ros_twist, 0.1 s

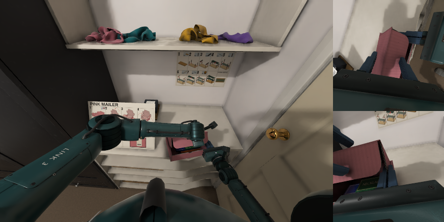R 491 -271 861, 99 12 -11, 12 -99 -1, 2. L 479 -196 926, 51 -29 -81, -86 -12 -49, 60. Base. Head -5 40. Camera 114 -7 1421, 76 -6 -64, -8 -100 0

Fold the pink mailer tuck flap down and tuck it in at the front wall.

right_twist: {linear: {x: 0.000, y: 0.000, z: 0.000}, angular: {x: 0.00, y: 0.00, z: 0.00}}
right_gripper: {position: 0.000}
left_twist: {linear: {x: 0.000, y: 0.000, z: 0.000}, angular: {x: 0.00, y: 0.00, z: 0.00}}
left_gripper: {position: 0.060}
cmd_vel: {linear: {x: 0.000, y: 0.000}, angular: {z: 0.00}}
head: {pan: 0.00, tilt: 0.00}
